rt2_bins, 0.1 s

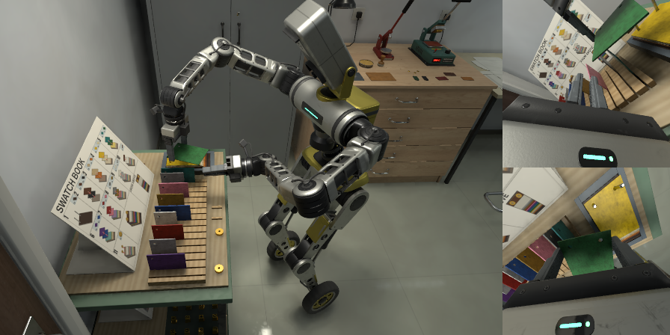R 537 -179 150, 0 0 -100, -71 -71 0, 89. L 486 -40 137, 90 -41 -14, -29 -35 -89, 14. Base. Camera 801 786 915, -39 -65 -65, -88 47 5

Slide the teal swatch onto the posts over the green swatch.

0 124 118 126 128 129 143 81 128 121 124 106 150 139 223 128 128 128
